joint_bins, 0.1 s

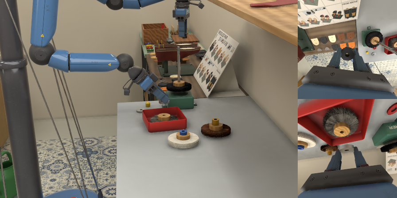R joints 8 -19 104 -2 -41 3, 466 -275 114, 70 -12 -71, 17 99 0, 40. L joints -13 49 56 0 -106 160, 680 76 308, 0 0 -100, -54 -84 0, 38. Torso joints 826. Base. Camera -56 -1913 682, 25 91 -32, 96 -28 -4

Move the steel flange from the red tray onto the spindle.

124 131 138 132 115 122 81 128 128 127 128 128 128 77 128 128 128 128
